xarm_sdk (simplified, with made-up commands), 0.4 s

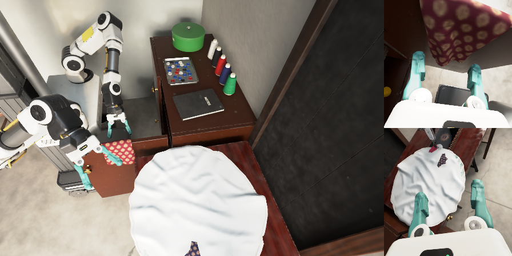R 270 -571 1022, 48 -65 -59, -82 -58 -2, 72. L 260 -256 760, 4 -75 -66, -100 -3 -3, 72. Camera 407 -833 1514, 18 58 -79, 97 -22 7
right.set_servo_cartesian([270.2, -570.9, 1021.6, -178.4, -53.9, -56.0])
right.set_gripper_position(850)
left.set_servo_cartesian([260.4, -255.7, 760.1, -177.8, -49.0, -90.2])
left.set_gripper_position(849)

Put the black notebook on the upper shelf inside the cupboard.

right.set_servo_cartesian([269.8, -570.2, 1022.1, -178.4, -54.0, -55.9])
left.set_servo_cartesian([320.5, -220.3, 804.9, -181.2, -48.4, -72.8])
